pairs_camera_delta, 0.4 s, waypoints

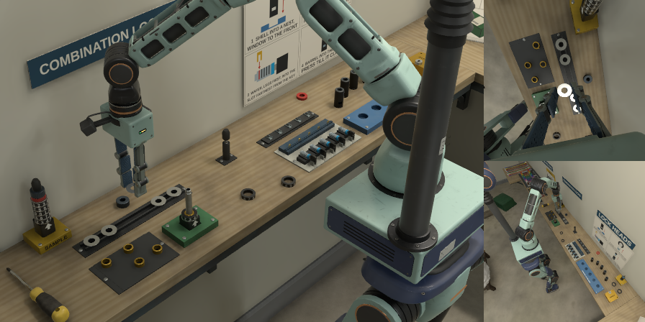R -227 43 1659, -1 80 60, -71 -43 56, 33. Base. Camera 1154, 0 -80 -60

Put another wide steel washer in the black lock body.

position x=+84 y=-14 z=-22 rotation rx=-0.1 ry=-0.1 rz=-1.0 grip=-3 | base forward=+0 left=+0 turn_left=+0.0
